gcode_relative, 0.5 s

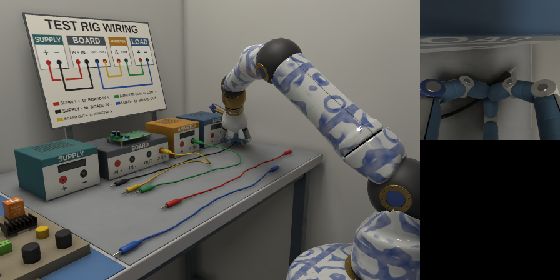R 691 -242 14, 35 -43 -83, -41 -87 28, 2, tips 0 -10 132, 6 2 129, -8 6 132. Base. Camera -138 631 323, 72 -65 -25, -67 -74 0

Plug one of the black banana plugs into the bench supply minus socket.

G91 G1 X-114.3 Y24.0 Z25.7 A-0.2 B-0.5 C8.5 S0.0
M100 (thumb) 0.0 1.9 -0.6
M100 (index) -2.1 -0.9 -1.3
M100 (middle) 2.2 -1.1 -1.5
